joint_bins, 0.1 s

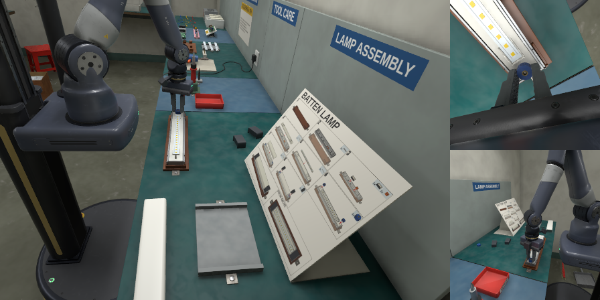R joints -36 39 117 0 24 145, 316 188 52, 0 0 -100, -95 32 0, 23. Torso joints 536. Base. Camera 348 -779 527, 15 81 -57, 99 -12 9

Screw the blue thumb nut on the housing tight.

128 128 128 126 128 147 0 128 128 128 128
